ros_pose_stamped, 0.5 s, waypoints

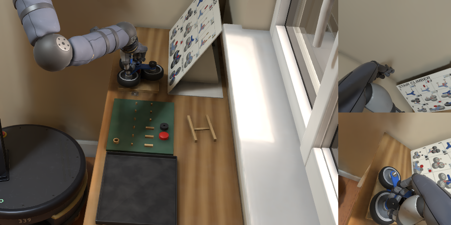R 401 -194 835, -1 0 -100, 49 87 0, 17, tips 12 30 124, 24 62 125, 6 62 125, -10 43 56, -22 41 51. L 610 -23 1313, 0 0 -100, -100 0 0, 96, tips 15 12 123, 21 -106 124, 4 -106 125, -13 -107 122, -28 -104 102. Camera 111 -1605 1815, 24 74 -63, 97 -24 8
right_pose: {position: {x: 0.4012, y: -0.1937, z: 0.8350}, orientation: {x: -0.253, y: -0.968, z: 0.001, w: 0.002}}
right_gripper: {position: 0.0167}
right_thumb: {thumb_x: 0.0115, thumb_y: 0.0304, thumb_z: 0.1236}
right_index: {index_x: 0.0241, index_y: 0.0621, index_z: 0.1249}
right_middle: {middle_x: 0.0060, middle_y: 0.0622, middle_z: 0.1248}
right_ring: {ring_x: -0.0098, ring_y: 0.0426, ring_z: 0.0556}
right_little: {little_x: -0.0217, little_y: 0.0414, little_z: 0.0507}
left_pose: {position: {x: 0.6096, y: -0.0235, z: 1.3129}, orientation: {x: -0.707, y: 0.707, z: 0.001, w: 0.000}}
left_gripper: {position: 0.0960}
left_thumb: {thumb_x: 0.0150, thumb_y: 0.0120, thumb_z: 0.1231}
left_index: {index_x: 0.0211, index_y: -0.1057, index_z: 0.1242}
left_middle: {middle_x: 0.0040, middle_y: -0.1062, middle_z: 0.1253}
left_ring: {ring_x: -0.0125, ring_y: -0.1069, ring_z: 0.1215}
left_little: {little_x: -0.0281, little_y: -0.1044, little_z: 0.1022}

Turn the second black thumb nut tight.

right_pose: {position: {x: 0.4030, y: -0.1937, z: 0.8339}, orientation: {x: -0.316, y: -0.949, z: 0.001, w: -0.001}}
right_gripper: {position: 0.0017}
right_thumb: {thumb_x: 0.0252, thumb_y: 0.0585, thumb_z: 0.1115}
right_index: {index_x: 0.0211, index_y: 0.0471, index_z: 0.1189}
right_middle: {middle_x: 0.0055, middle_y: 0.0502, middle_z: 0.1196}
right_ring: {ring_x: -0.0099, ring_y: 0.0425, ring_z: 0.0556}
right_little: {little_x: -0.0212, little_y: 0.0412, little_z: 0.0510}
left_pose: {position: {x: 0.6103, y: -0.0232, z: 1.3126}, orientation: {x: -0.707, y: 0.707, z: 0.001, w: 0.000}}
